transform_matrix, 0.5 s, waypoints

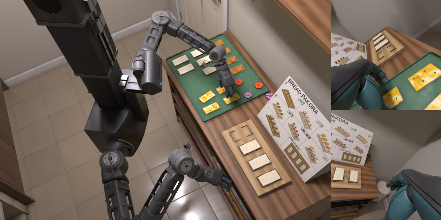R 451 -251 1134, 0 0 -100, 100 0 0, 96, tips 15 -12 123, 21 106 124, 4 106 125, -13 107 122. L 428 359 878, 1 -1 -100, -59 81 -1, 63, tips 15 -8 125, 23 -85 126, 7 -86 125, -10 -41 66. Base. Camera 541 -691 2404, -23 49 -84, 97 21 -14
right matrix: 0.000 1.000 0.000 0.451 1.000 0.000 0.001 -0.251 0.001 0.000 -1.000 1.134; gripper: 0.096; thumb: 0.015 -0.012 0.123; index: 0.021 0.106 0.124; middle: 0.004 0.106 0.125; ring: -0.013 0.107 0.122
left matrix: -0.810 -0.586 0.008 0.428 -0.586 0.810 -0.005 0.359 -0.004 -0.009 -1.000 0.878; gripper: 0.063; thumb: 0.015 -0.008 0.125; index: 0.023 -0.085 0.126; middle: 0.007 -0.086 0.125; ring: -0.010 -0.041 0.066
base: 0.000 0.000 0.000

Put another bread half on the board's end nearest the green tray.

left matrix: -0.805 -0.593 0.007 0.335 -0.593 0.805 -0.005 0.532 -0.003 -0.008 -1.000 0.857; gripper: 0.062; index: 0.023 -0.086 0.126; middle: 0.007 -0.085 0.126; ring: -0.010 -0.041 0.065
